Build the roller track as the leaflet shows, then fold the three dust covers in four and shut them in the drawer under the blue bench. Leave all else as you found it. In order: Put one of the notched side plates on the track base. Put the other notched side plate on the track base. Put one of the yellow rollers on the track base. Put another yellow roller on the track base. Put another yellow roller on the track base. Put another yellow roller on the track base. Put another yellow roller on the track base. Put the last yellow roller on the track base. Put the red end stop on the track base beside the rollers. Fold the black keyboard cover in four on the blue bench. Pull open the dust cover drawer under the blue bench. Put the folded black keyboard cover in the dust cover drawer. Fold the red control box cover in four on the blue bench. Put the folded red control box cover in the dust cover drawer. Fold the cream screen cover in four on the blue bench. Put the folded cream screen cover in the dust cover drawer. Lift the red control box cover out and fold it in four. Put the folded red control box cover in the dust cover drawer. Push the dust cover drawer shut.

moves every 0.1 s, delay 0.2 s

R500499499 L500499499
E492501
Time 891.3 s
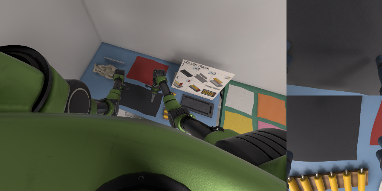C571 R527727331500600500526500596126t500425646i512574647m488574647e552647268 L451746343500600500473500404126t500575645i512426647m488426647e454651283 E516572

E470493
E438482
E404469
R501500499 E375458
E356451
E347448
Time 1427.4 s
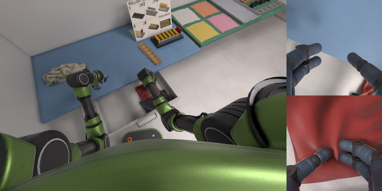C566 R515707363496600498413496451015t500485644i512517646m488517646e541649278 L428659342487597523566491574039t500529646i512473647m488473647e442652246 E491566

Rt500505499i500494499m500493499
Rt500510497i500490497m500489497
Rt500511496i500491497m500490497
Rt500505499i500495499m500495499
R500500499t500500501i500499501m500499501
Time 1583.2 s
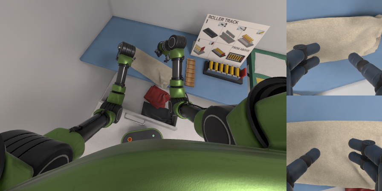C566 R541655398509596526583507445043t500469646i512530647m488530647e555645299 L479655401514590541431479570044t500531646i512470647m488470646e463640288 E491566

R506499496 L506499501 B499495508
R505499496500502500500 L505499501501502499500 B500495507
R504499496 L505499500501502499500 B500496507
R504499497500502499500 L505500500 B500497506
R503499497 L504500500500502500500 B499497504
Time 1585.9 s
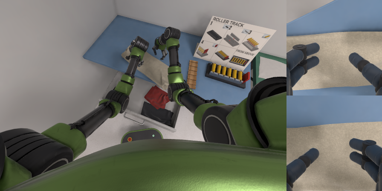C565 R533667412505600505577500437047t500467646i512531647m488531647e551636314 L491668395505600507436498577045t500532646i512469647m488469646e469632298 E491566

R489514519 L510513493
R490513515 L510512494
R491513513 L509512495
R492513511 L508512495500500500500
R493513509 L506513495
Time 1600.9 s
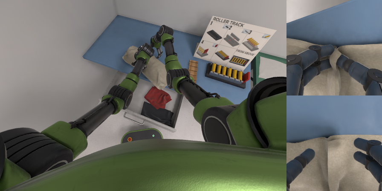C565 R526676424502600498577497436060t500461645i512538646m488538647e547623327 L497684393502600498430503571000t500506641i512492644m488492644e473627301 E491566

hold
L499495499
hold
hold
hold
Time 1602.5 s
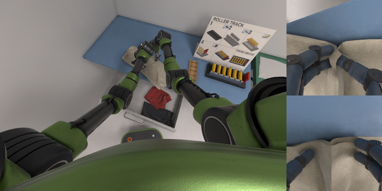C565 R524684424501600499577498436060t500461645i512538646m488538647e547623326 L497681393502600498430503571000t500506641i512492644m488492644e474626302 E491566

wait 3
Rt500508499i500494499m500493499
Rt500520496i500485498m500485497
R500500499t500531491i500476495m500476495
R500500499t500529489i500475494m500476494
Rt500517494i500483496m500483496
R499499499499500499500t500481508i500512504m500512504
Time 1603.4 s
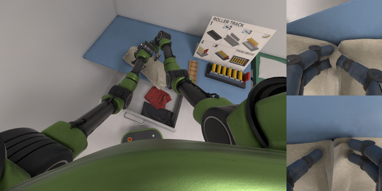C565 R524685423501600499577498436027t500480642i512524644m488524644e547623326 L497681393502600498430503571000t500506641i512492644m488492644e474626302 E491566

Rt500473511i500518506m500519506
hold
Rt500489502i500506501m500506501
Rt500494501
R499499499500500500500
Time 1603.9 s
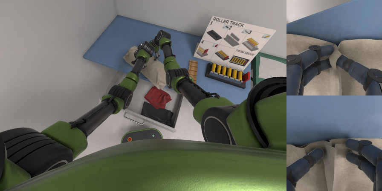C565 R524684424502600499577498436037t500473645i512527647m488527647e546622327 L497681393502600498430503571000t500506641i512492644m488492644e474626302 E491566

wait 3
Rt500499500
hold
R500500498t500500499
R500501498t500505499i500497500m500497500
R501501497t500504500
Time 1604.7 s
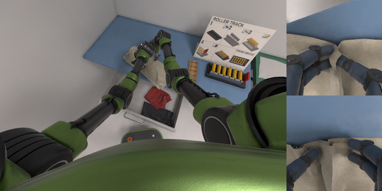C565 R523684424502600499577498436043t500468646i512528647m488528647e546622327 L497681393502600498430503571000t500506641i512492644m488492644e474626302 E491566

R501501497t500506499i500496499m500496499
R500501497499500499500t500514496i500489497m500489497
Rt500501500i500499500m500499500
Rt500507498i500494499m500494499
Rt500498503i500501502m500501502
Rt500504500i500497500m500497500
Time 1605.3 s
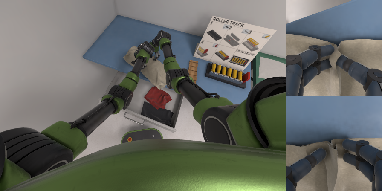C565 R524685424502600498577497436024t500479643i512520645m488520645e546622327 L497681393502600498430503571000t500506641i512492644m488492644e474626302 E491566

Rt500512496i500491497m500490497
Rt500515494i500487496m500487496
Rt500507498i500493498m500493498
Rt500499502i500499501m500499501
Rt500496503i500502502m500502502
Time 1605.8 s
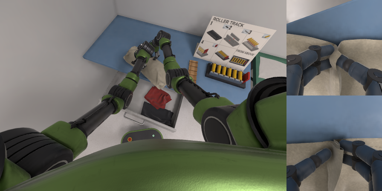C565 R524685423502600498577497436005t500490641i512513643m488512644e546622327 L497681393502600498430503571000t500506641i512492644m488492644e474626302 E491566

Rt500496503i500502502m500502502
Rt500497502m500502501
Rt500497502i500501501m500501501
Ri500501501m500501501
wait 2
Rt500503499i500496499m500496499
Rt500509497i500491497m500492497
Rt500517492i500485494m500485494
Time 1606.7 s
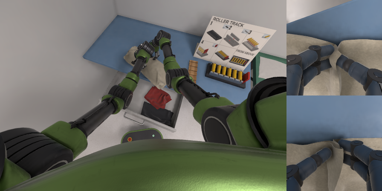C565 R524685424502600498577497436010t500487644i512514646m488513646e546622327 L497681393502600498430503571000t500506641i512492644m488492644e474626302 E491566

Rt500524486i500480490m500480490
hold
Ri500482491m500481491
R500499498
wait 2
R500499499i500482491
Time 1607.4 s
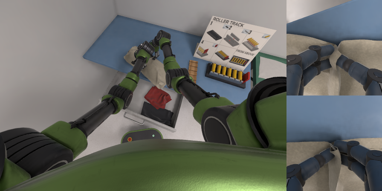C565 R524685424503600498577497436000t500493642i512508644m488508645e546622327 L497681393502600498430503571000t500506641i512492644m488492644e474626302 E491566

hold
R499499499501500500500
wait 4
R500495498e500493502 L499495499e500494502
R500487498e500485502 L499487499e500486502
R500478498e500476503 L499478499e500477502
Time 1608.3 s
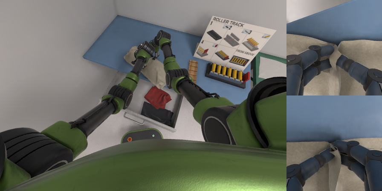C565 R524685424502600498577497436000t500493642i512508644m488508645e546623327 L497681393502600498430503571000t500506641i512492644m488492644e474626302 E491566

R499472499e500470503 L499473498e500471502
R499472498e500469503 L499473498e500471502
R499479499e500476503 L499480498e500477502
hold
hold
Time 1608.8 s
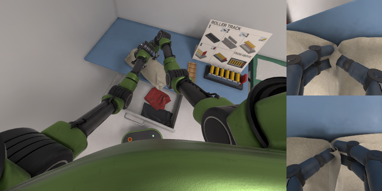C566 R523681424502600498576497435000t500493642i512507644m488508645e544619327 L495677394502600498431503572000t500506641i512492644m488492644e471623302 E491566

hold
hold
hold
hold
hold
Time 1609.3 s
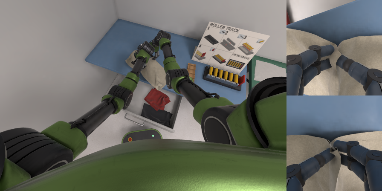C566 R523683424502600498576497435000t500493642i512507644m488508645e545621327 L496679393502600498431503572000t500506641i512492644m488492644e472625302 E491566

R500488498 L499489498501501500500
R500478498501500500500 L499479498503501500500
R500468498502500501500 L500471498503502500500
R499465498503500501500 L499468498503502500500
R499464498503500500500 L499467499503502500500
R499464498 L499466499502501499500
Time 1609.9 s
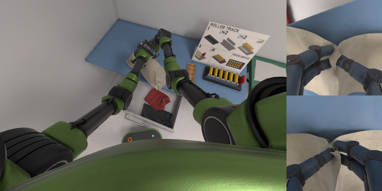C566 R523678423502600499576498435000t500493642i512507644m488508645e545622326 L496675393502600500431502573000t500506641i512492644m488492644e471626301 E491566

R499465498502499499500 L499466499502501499500
R499464498502499498500 L499466499502501498500
R499464498 L499467499502502498500
R499464498502500498500 L498467498502502498500
R498464498502500498500 L498467497502501498500
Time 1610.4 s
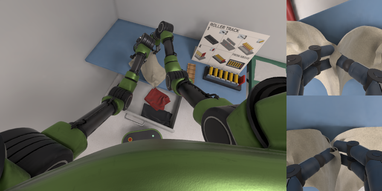C566 R523665423502600503576500436000t500493642i512507644m488508645e545623325 L496662393503600503433500574000t500506641i512492644m488492644e471626301 E491566

R497464497502499498500 L497467495502500498500
R495465496502499498500 L496468494503500498500
R494465495502498498500 L495468492503500498500
R493466493503498497500 L494468491503499498500
R492466492503497497500 L494468490503499498500
